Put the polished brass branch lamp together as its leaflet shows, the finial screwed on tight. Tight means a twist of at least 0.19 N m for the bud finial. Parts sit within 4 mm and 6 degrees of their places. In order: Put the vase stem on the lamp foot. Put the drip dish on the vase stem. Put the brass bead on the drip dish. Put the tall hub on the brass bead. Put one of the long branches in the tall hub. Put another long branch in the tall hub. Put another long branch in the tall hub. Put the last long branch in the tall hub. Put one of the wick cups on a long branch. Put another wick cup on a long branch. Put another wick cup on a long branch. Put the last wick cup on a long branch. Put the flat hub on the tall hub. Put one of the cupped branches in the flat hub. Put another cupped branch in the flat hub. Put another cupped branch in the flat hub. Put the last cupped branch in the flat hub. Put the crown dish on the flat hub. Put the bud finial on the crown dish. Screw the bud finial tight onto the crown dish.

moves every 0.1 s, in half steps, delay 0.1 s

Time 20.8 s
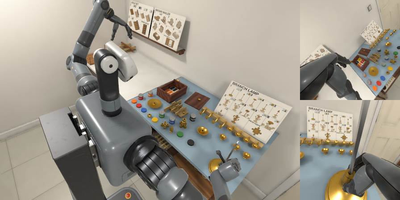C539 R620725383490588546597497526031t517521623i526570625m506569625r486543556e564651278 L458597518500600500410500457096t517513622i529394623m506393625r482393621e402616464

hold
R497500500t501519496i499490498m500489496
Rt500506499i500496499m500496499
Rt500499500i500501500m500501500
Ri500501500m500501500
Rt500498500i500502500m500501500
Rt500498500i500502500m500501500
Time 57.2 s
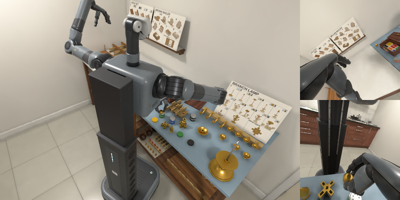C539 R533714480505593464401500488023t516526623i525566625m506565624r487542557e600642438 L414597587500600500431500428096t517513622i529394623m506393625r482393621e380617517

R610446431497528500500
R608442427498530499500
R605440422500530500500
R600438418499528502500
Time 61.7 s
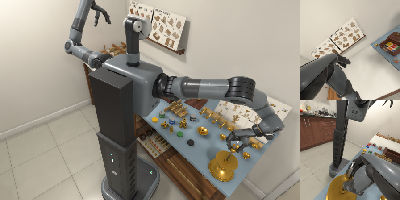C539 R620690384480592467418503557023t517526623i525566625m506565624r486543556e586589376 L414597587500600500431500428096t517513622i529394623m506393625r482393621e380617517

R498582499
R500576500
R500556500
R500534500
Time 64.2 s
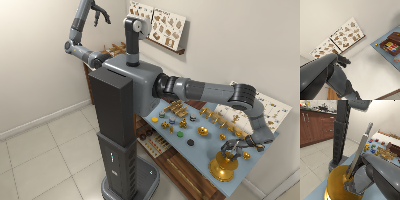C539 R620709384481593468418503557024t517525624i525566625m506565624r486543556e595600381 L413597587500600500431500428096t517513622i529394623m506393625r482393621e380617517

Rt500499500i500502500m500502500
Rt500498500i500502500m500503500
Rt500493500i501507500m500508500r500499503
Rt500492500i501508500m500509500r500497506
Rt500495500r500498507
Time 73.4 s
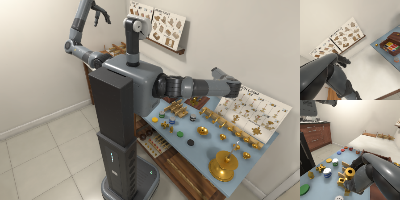C539 R593696497467586461423500564017t517529623i525562625m506562625r486543556e607621426 L414597587500600500431500428096t517513622i529394623m506393625r482393621e380617517

B501500488
B502500473
R502498497 L503500500 B503500458
L507498501 B503500446
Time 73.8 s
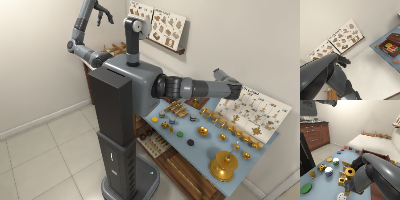C539 R595696494466586462425500566017t517529623i525562625m506562625r486543556e607621422 L418597590500600500428500430096t517513622i529394623m506393625r482393621e383617521

Rt504533487i498480492 B504500438
L502498497 B505500431
R500496497 L500500497 B505500427
R500496500500502500500 B505500424
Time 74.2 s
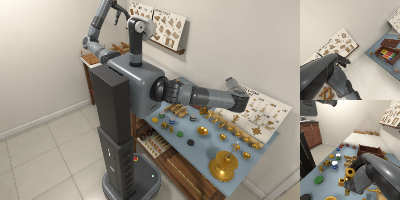C539 R608696469459586469440500580017t516529624i525562625m506562625r486543556e604621400 L455597600500600500416500446096t517513622i529394623m506393625r482393621e402616537

B505500424
B505500427
B504500434
B504500443
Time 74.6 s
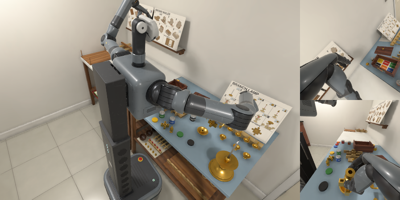C539 R614696444454586478458500591017t516529624i525561625m506562625r486543556e596621374 L490597602500600500407500464096t517513622i529394623m506393625r482393621e429616553

B503500454
B503500466
R498496503 L495500503 B502500479
L495500503 B502500490
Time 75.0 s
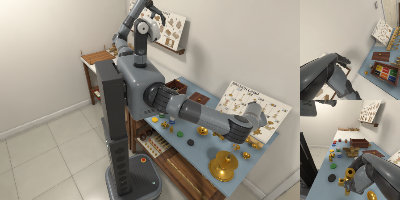C539 R616696425451586486471500596017t516529624i525561625m506562625r486543556e587621358 L516597599500600500402500478096t517513622i529394623m506393625r482393621e448616559

R499496504500498500500 L493500502 B509500488
L494500501 B519499476
R504500501 L507502501 B524499467
B518499474
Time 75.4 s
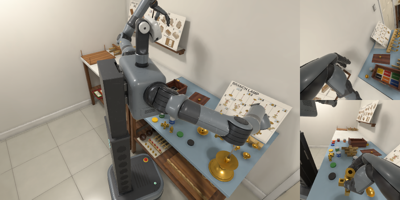C539 R619695419451586488477500597017t516529624i525561625m506562625r486543556e588621355 L528596599501600500401501484096t517513622i529394623m506393625r482393621e458617562

R505502497500500500500
R491492498 L485494496
hold
hold
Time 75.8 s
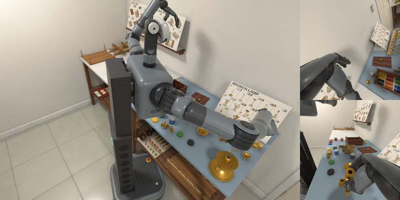C539 R624697415449586490480500598017t516529624i525561625m506562625r486543556e588621352 L542597598499600500401499487096t517513622i529394623m506393625r482393621e469616565

hold
hold
L511502499
hold
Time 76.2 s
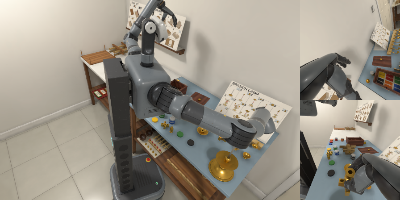C539 R623696417450586489479500598017t516529624i525561625m506562625r486543556e588621352 L539597599500600500401500487096t517513622i529394623m506393625r482393621e468617565

hold
hold
R512472491500490500500
R530444478500478500500
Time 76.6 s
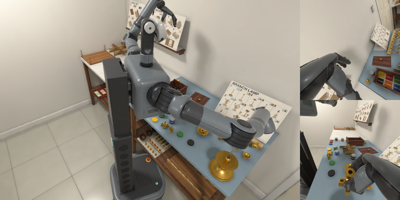C539 R622695416450586489479500598017t516529624i525561625m506562625r486543556e588621352 L537597599500600500401500487096t517513622i529394623m506393625r482393621e468617565

R536418467500468500500
R527402455500462500500
R516390444500468500500e502460504
R507386437497478500500e491454488
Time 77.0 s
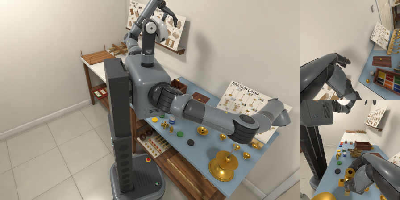C539 R629678407454586478456500590017t516529624i525561625m506562625r486543556e590617355 L539597599500600500401500487096t517513622i529394623m506393625r482393621e468617565

R499394433497488500500e481454475
R495410435
R495442442
R495472455
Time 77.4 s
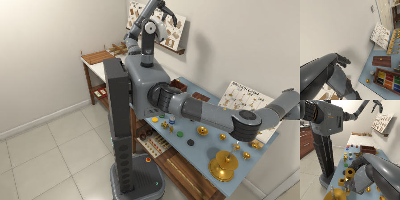C539 R629658393456586474450501587017t516529624i525561625m506562625r486543556e587608351 L538597599500600500401500487096t517513622i529394623m506393625r482393621e468617565

R494490475
hold
R500496500
hold
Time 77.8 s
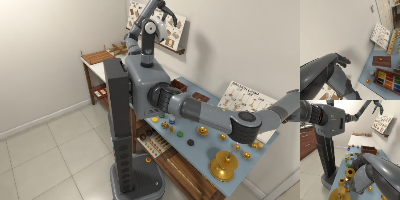C539 R628656389456586474450500586017t516529624i525561625m506562625r486543556e584606348 L538597598500600500401500487096t517513622i529394623m506393625r482393621e468617565

R496498499
R478500485502500497500
R460502473505502494500
R458506472506502492500
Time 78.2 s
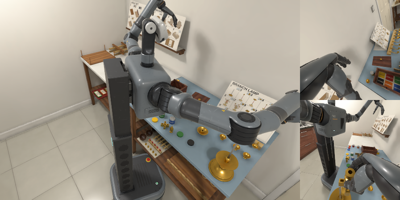C539 R626656388457586474450500586017t516529624i525561625m506562625r486543556e583606346 L538597599500600500401500487096t517513622i529394623m506393625r482393621e468617565

R470510479
R486518492503502500500t506533487
R497522500
R502520501500500500500
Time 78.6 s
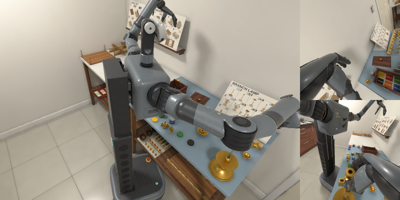C539 R619659383459589478451499587016t517529624i525561625m506561624r486543556e576604339 L538596598500600500401500487096t517513622i529394623m506393625r482393621e468617565

R503520500
R502520497
R504522495
hold
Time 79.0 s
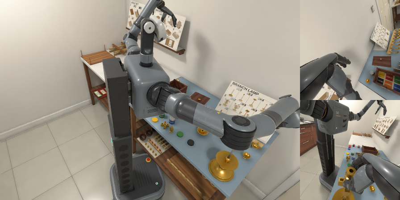C539 R619660384460589478451499587015t519529624i525560625m506560623r486543556e576605339 L537597599500600500401500487096t517513622i529394623m506393625r482393621e468617565

Rt502534486i499483493m500487495
hold
hold
R504512495
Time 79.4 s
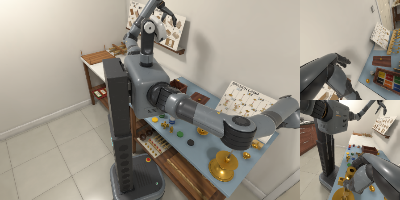C539 R619661384460589478450499587015t519529624i525560625m506560623r486543556e576605339 L537597599500600500401500487096t517513622i529394623m506393625r482393621e468617565

R504508495
R502508497
R501508496
hold
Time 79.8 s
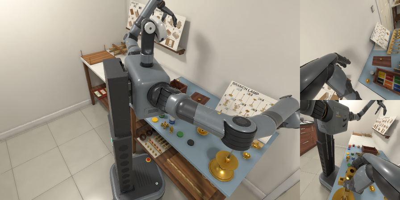C539 R620660384460589478451499587015t519529624i525560625m506561623r486543556e576605339 L538597599500600500401500487096t517513622i529394623m506393625r482393621e468617565

hold
R502502497
R502494497
R504492495
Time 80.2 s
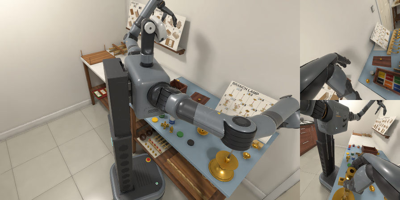C539 R620660384460589478451499587015t518529624i525560625m506561623r486543556e576605339 L538597599500600500401500487096t517513622i529394623m506393625r482393621e468617565

R504490495m500485493
R502490497
hold
R499496502
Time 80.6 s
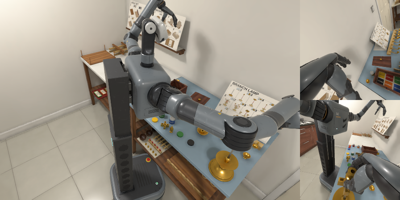C539 R620659383459589478451499587015t517529624i525560625m506561624r486543556e576605339 L538597598500600500401500487096t517513622i529394623m506393625r482393621e468617565

hold
hold
Rt505533486
R497496500502500497500
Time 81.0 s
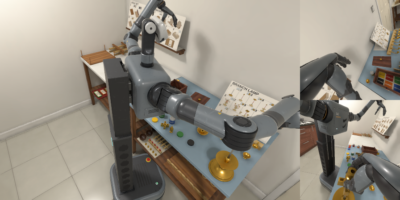C539 R620659383459589478451499587015t517529624i525560625m506561624r486543556e576605339 L538597598500600500401500487096t517513622i529394623m506393625r482393621e468617565

R497496500509502492500
R496494499513502487500
R494494501513502487500
R497496500510502490500
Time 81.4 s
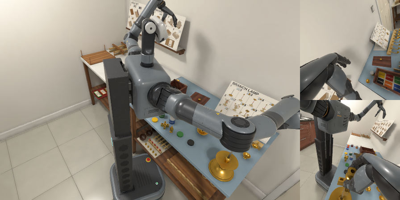C539 R620659383465592484451497587015t518529624i525560625m506561624r486543556e573603337 L538597599500600500401500487096t517513622i529394623m506393625r482393621e468617565

hold
hold
hold
R499496502
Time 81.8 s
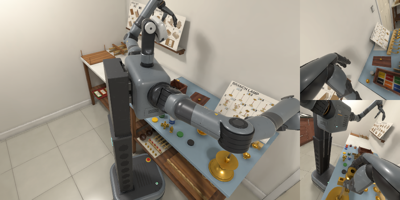C539 R620659383468594487452496588015t518529624i525560625m506561624r486543556e571603335 L538597599500600500401500487096t517513622i529394623m506393625r482393621e468617565

R497496500
R497502500500498500500
R498506499
R500510500
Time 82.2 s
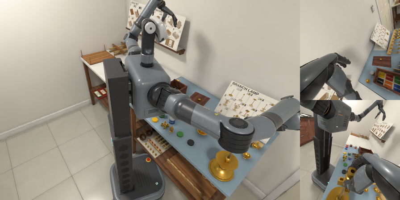C539 R620659383468594487451495587015t518529624i525560625m506561624r486543556e571603335 L538597598500600500401500487096t517513622i529394623m506393625r482393621e468617565

R500510500503498500500
R500508500
R500508500
R500508500
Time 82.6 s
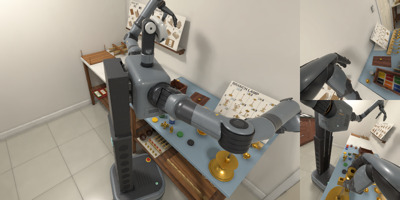C539 R620662383468594488450494587015t518529624i525560625m506561624r486543556e572604336 L538597599500600500401500487096t517513622i529394623m506393625r482393621e468617565

R498508499500498500500t505533486m500484492
R498508499e503498502
R500508500e505498504
Re503498502
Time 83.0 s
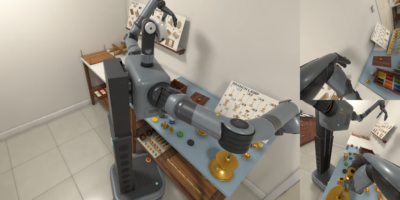C539 R620664383468594488449494586015t520529624i525560625m506560623r486543556e572604336 L538597599500600500401500487096t517513622i529394623m506393625r482393621e468617565

hold
hold
R500502497
R498528499
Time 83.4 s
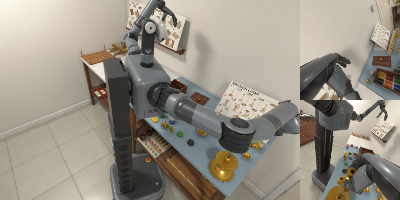C539 R620665383468594488449494586015t520529624i525560625m506560623r486543556e572604336 L538597599500600500401500487096t517513622i529394623m506393625r482393621e468617565

R500558500
R501574498
R501574498
R500574497
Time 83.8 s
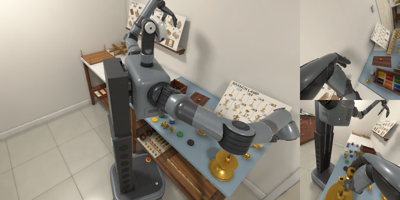C539 R620678383468594488449494586015t520529624i525560625m506561623r486543556e574607337 L538597599500600500401500487096t517513622i529394623m506393625r482393621e468617565

R500572497
R500568497e513524510
R500560497e514520511
R500542497e511514509
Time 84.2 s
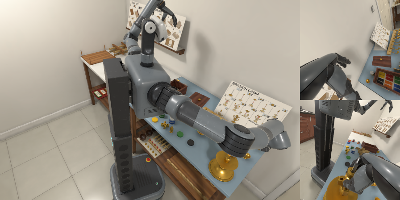C539 R620693383468594488449494586015t520529624i525560625m506561623r486543556e577613339 L538597599500600500401500487096t517513622i529394623m506393625r482393621e468617565

R500524497
R500508497
hold
hold
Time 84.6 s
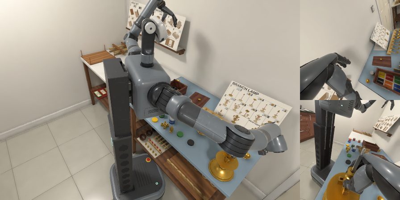C539 R620698383468594488449494586015t520529624i525560625m506561623r486543556e579616340 L538597599500600500401500487096t517513622i529394623m506393625r482393621e468617565

hold
R501498498
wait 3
R500500497t502528490i499486495m500486494
Rt501512497i499494498m500494498
Rt500499500i500501500m500501500
Ri500501500
Rt500499500i500501500m500501500
Rt500498500i500501500m500501500
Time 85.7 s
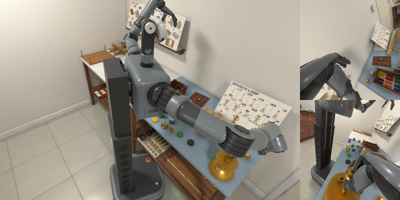C539 R620698383468594488449494586018t520527624i525562625m506562624r486543556e579616340 L538597599500600500401500487096t517513622i529394623m506393625r482393621e468617565

R500500500t500496500i500504500m500504500
Rt499492500i501512499m500511500r500499505
Rt498491500i501513499m500514500
Rt498494500i501509500m500508501r500499505
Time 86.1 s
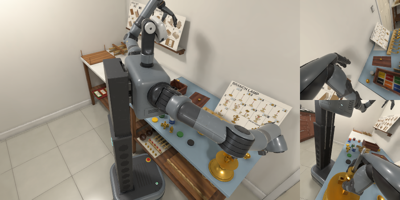C539 R620698383468594488450494586028t519523624i525568625m506568624r486543558e579616340 L538597599500600500401500487096t517513622i529394623m506393625r482393621e468617565

Ri500503500r500499505
Rt499499500r500499505
Rt499500500r500499504
hold
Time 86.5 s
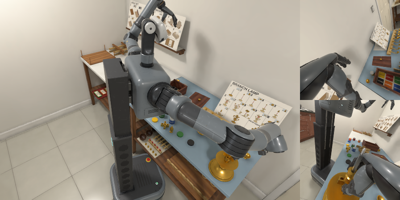C539 R620698383468594488450494586042t518517624i526576624m506576625r487541565e579616340 L538597599500600500401500487096t517513622i529394623m506393625r482393621e468617565

hold
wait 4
R513486506
R528472509t499501499
R533466513
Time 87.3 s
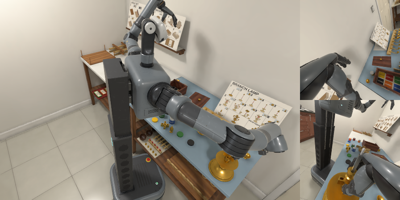C539 R620698383468594488450494586043t517517624i526576624m506576625r487540567e579616341 L538597599500600500401500487096t517513622i529394623m506393625r482393621e468617565

R533466513
R533464513t500499500
R530468511
R518480506
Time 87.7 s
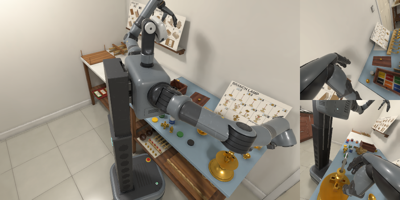C539 R628690386468594488450494586042t516518623i526576624m506576625r487540567e583616344 L538597599500600500401500487096t517513622i529394623m506393625r482393621e468617565

hold
hold
hold
Rt500499501i500501501m500499499
Rt501493502i501509502m500490495
